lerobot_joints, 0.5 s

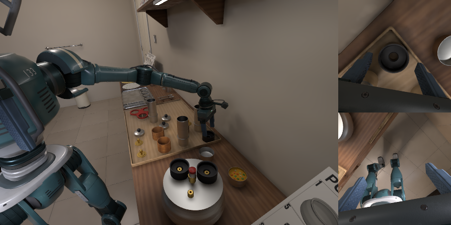R joints 129 47 -96 109 -57 103 -116, 369 -188 1244, 0 0 -100, 0 -100 0, 110. L joints 68 52 -77 55 84 -71 -16, 565 457 889, 13 -5 -99, -31 -95 0, 80. Torso joints 460. Base. Camera 613 -223 1364, -31 82 -48, 95 31 -8
{"right_j1.pos": 128.7, "right_j2.pos": 46.8, "right_j3.pos": -95.5, "right_j4.pos": 108.6, "right_j5.pos": -57.4, "right_j6.pos": 103.0, "right_j7.pos": -115.7, "right_grip.pos": 100, "left_j1.pos": 67.7, "left_j2.pos": 51.5, "left_j3.pos": -77.3, "left_j4.pos": 54.6, "left_j5.pos": 84.2, "left_j6.pos": -70.5, "left_j7.pos": -16.3, "left_grip.pos": 73, "t1.pos": 459.9, "forward.pos": 0.0, "left.pos": 0.0, "turn_left.pos": 0.0}

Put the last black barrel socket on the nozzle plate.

{"right_j1.pos": 128.6, "right_j2.pos": 46.9, "right_j3.pos": -95.6, "right_j4.pos": 108.7, "right_j5.pos": -57.5, "right_j6.pos": 102.9, "right_j7.pos": -115.7, "right_grip.pos": 100, "left_j1.pos": 65.2, "left_j2.pos": 48.3, "left_j3.pos": -78.9, "left_j4.pos": 48.7, "left_j5.pos": 85.6, "left_j6.pos": -66.2, "left_j7.pos": -19.2, "left_grip.pos": 73, "t1.pos": 460.6, "forward.pos": 0.0, "left.pos": 0.0, "turn_left.pos": 0.0}
